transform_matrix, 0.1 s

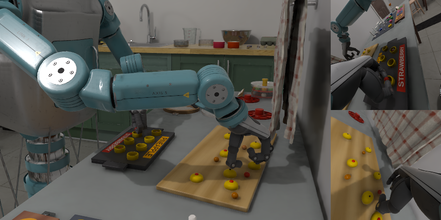R 684 -129 37, 0 0 -100, 77 64 0, 20, tips 17 22 107, 17 71 107, 6 43 74. L 338 26 24, -1 0 -100, -64 76 1, 3, tips 18 -32 106, 19 -56 108, 6 -43 71. Base. Camera 724 -769 346, -33 90 -27, 94 35 -1
right matrix: -0.643 0.766 -0.003 0.684 0.766 0.643 0.001 -0.129 0.003 -0.002 -1.000 0.037; gripper: 0.020; thumb: 0.017 0.022 0.107; index: 0.017 0.071 0.107; middle: 0.006 0.043 0.074
left matrix: -0.765 -0.644 -0.006 0.338 -0.644 0.765 0.004 0.026 0.002 0.007 -1.000 0.024; gripper: 0.003; thumb: 0.018 -0.032 0.106; index: 0.019 -0.056 0.108; middle: 0.006 -0.043 0.071
base: 0.000 0.000 0.000

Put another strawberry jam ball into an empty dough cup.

right matrix: -0.643 0.766 -0.003 0.684 0.766 0.643 0.001 -0.130 0.002 -0.002 -1.000 0.037; middle: 0.006 0.044 0.074
left matrix: -0.764 -0.646 -0.002 0.339 -0.646 0.764 0.002 0.026 0.000 0.002 -1.000 0.023; gripper: 0.002; index: 0.018 -0.056 0.107
